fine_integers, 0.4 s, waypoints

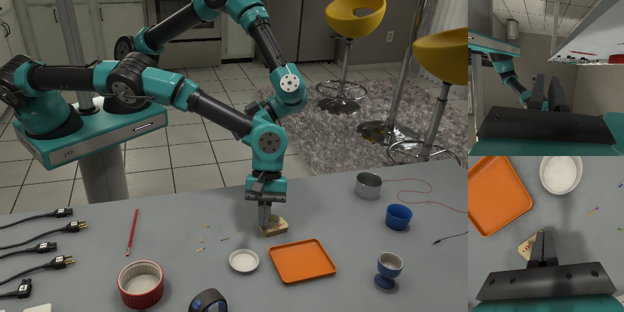R 856 22 841, 27 -31 -91, -76 -65 0, 1. L 609 166 926, -43 -75 -49, 84 -54 8, 12. Camera 1306 -514 1451, -61 59 -53, 69 72 1
85620,2162,84064,26449,-12134,5731,84,60897,16646,92639,20632,10703,-11435,1221

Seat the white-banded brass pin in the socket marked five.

85632,2177,83709,26447,-12137,5724,1084,60893,16647,92636,20630,10703,-11441,1220
